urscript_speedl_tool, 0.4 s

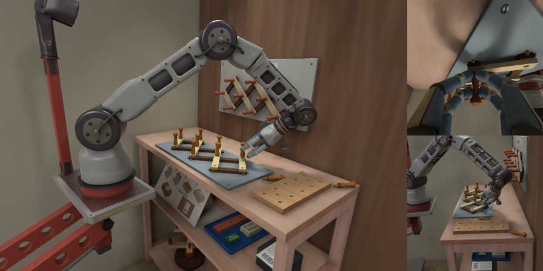R 179 306 860, -66 69 29, -39 1 -92, 2, tips 18 -10 145, 18 7 144, -18 13 146, -18 -12 146. Base. Camera 371, 1 28 96, 100 -2 0

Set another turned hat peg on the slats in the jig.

speedl(in_tool([0.000, 0.000, 0.000, 0.00, 0.00, 0.00]), a=5)
rq_move(255)
set_thumb([0.000, 0.016, -0.008])
set_index([0.000, -0.023, -0.010])
set_middle([0.000, -0.024, -0.011])
set_ring([0.000, 0.023, -0.012])
set_base([0.000, 0.000, 0.000])
